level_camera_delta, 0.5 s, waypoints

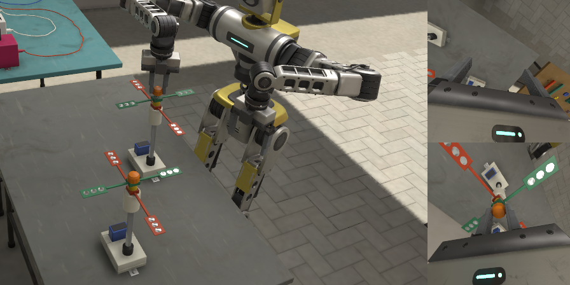R -45 846 1385, 0 100 0, 99 0 11, 28. L 226 858 1193, 0 100 0, 73 0 -68, 110. Base. Camera 1177, 9 59 80, 99 -15 0

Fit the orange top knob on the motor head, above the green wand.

R500511500500502500491 L500500500 B500500500
